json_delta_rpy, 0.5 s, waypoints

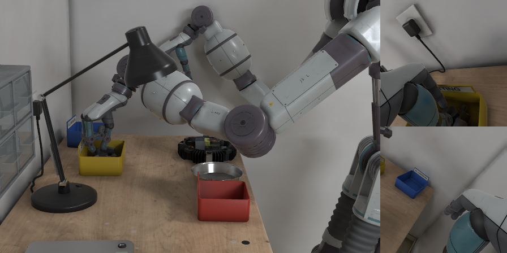R 644 -321 207, 0 0 -100, 99 10 0, 119, tips 21 -14 152, 30 130 154, 6 130 155. L 806 115 65, 0 0 -100, -71 -71 0, 5, tips 22 -40 153, 24 -77 155, 9 -54 88. Base. Camera 396 1662 567, 8 -96 -27, -100 -9 3

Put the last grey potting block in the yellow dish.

{"right": {"position": {"x": 0.0, "y": 0.0, "z": 0.1}}, "left": {"position": {"x": -11.7, "y": -8.3, "z": 29.4}, "rotation": {"roll": 0.0, "pitch": 0.0, "yaw": -4.5}, "grip": 0.07, "thumb": {"thumb_x": 0.0, "thumb_y": 2.0, "thumb_z": 0.0}, "index": {"index_x": 0.0, "index_y": -2.0, "index_z": 0.0}, "middle": {"middle_x": -0.2, "middle_y": -0.3, "middle_z": 4.6}}, "base": {"forward": 0.4, "left": 0.0, "turn_left": 0.0}}
